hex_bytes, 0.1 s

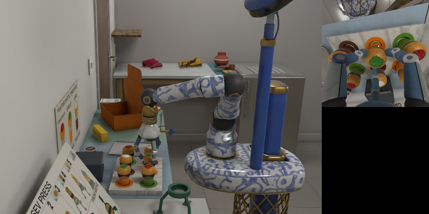R -37 652 1404, 0 100 -1, -61 0 -79, 47, tips 0 -30 147, 28 17 146, -28 16 146. Base. Camera 747, 0 30 95, 100 -1 0

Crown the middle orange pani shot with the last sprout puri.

8007FF822800800800C50800800800800800800800800800800800800
